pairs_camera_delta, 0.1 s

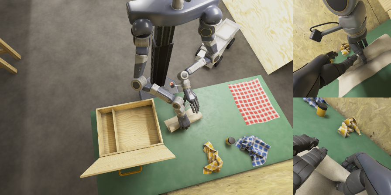R 290 195 1208, 10 35 93, 43 83 -35, 24, tips 15 27 124, 21 67 125, 4 65 125, -12 62 122, -28 63 109. L 323 64 1218, 14 76 64, -35 -56 75, 52, tips 77 -69 97, 25 -132 107, 4 -139 115, -15 -127 112, -33 -106 101. Base. Camera 2060, 0 -39 -92

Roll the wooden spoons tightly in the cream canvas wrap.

R: position x=+0 y=+0 z=+0 grip=-1 thumb thumb_x=+0 thumb_y=+2 thumb_z=+0 index index_x=+0 index_y=-1 index_z=-1 middle middle_x=+0 middle_y=+0 middle_z=+0 ring ring_x=+0 ring_y=-1 ring_z=+0 little little_x=+0 little_y=+0 little_z=+0 | L: position x=+0 y=+0 z=+0 grip=-23 thumb thumb_x=-19 thumb_y=-34 thumb_z=-22 index index_x=+1 index_y=-9 index_z=-9 middle middle_x=+1 middle_y=-13 middle_z=-11 ring ring_x=-2 ring_y=-15 ring_z=-11 little little_x=-6 little_y=-16 little_z=-14 | base forward=+0 left=+0 turn_left=+0.0
